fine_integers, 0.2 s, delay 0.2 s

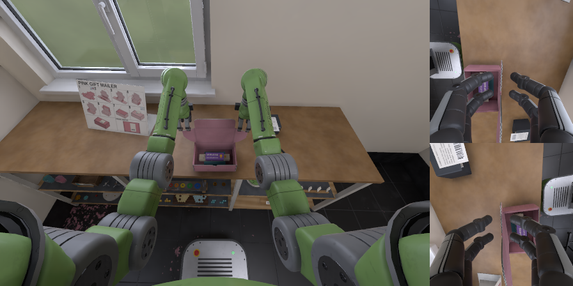R 627 -135 1045, 10 0 -99, -99 14 -10, 30, tips 19 -23 147, 18 23 147, -18 23 147, -18 -23 146. L 631 139 1045, 11 0 -99, 99 1 10, 29, tips 18 23 147, 18 -22 146, -18 -23 147, -18 23 146. Base. Head 0 54. Camera 106 0 1625, 58 0 -81, 0 -100 0
62692,-13499,104508,-20101,23121,-1059,2994,1861,-2305,14651,1842,2289,14673,-1842,2319,14654,-1842,-2306,14633,63145,13921,104544,21509,21814,1114,2907,1840,2273,14659,1842,-2234,14614,-1842,-2310,14656,-1842,2261,14634,0,0,0,9,9490

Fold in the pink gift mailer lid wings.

63085,-13515,104252,-20085,23146,-1046,2987,1862,-2346,14658,1842,2277,14679,-1842,2307,14660,-1842,-2294,14639,63512,13840,104182,21498,21841,1091,2898,1840,2274,14663,1842,-2255,14609,-1842,-2348,14634,-1842,2289,14642,3,1,-1,14,9490
